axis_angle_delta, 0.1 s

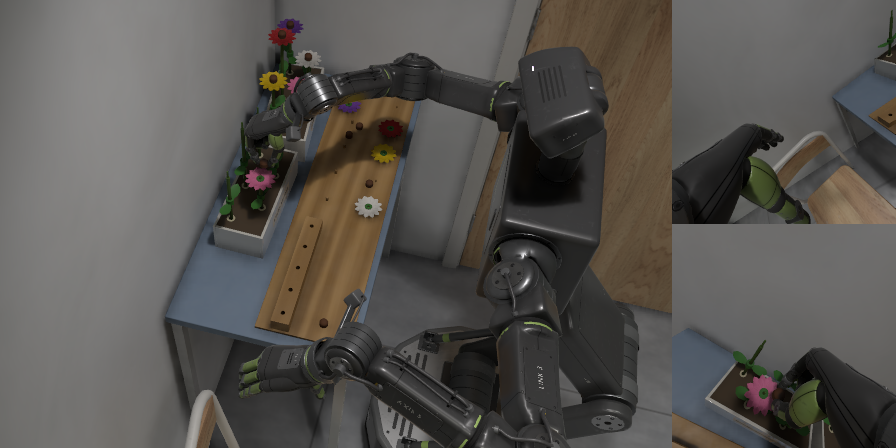R 588 -84 979, 0 10 -100, 100 -1 0, 7, tips 15 31 124, 16 59 126, 7 45 64, -10 41 58, -22 41 52. L 382 448 1071, 0 0 -100, -100 0 0, 96, tips 15 12 123, 21 -106 124, 4 -106 125, -13 -107 122, -28 -104 102. Base. Camera 221 992 2254, 11 -60 -80, -97 -25 5

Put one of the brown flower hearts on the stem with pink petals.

right position: 0.2 1.2 -1.3; rotation: 0.15 0.99 0.08 0.6; gripper: 0.0; thumb: 0.1 0.8 -0.2; index: 0.1 -0.8 -0.2; middle: 0.0 0.0 0.0; ring: 0.0 0.0 0.0; little: 0.1 -0.1 0.0
left position: 0.0 0.0 0.0
base: 0.0 0.0 0.0
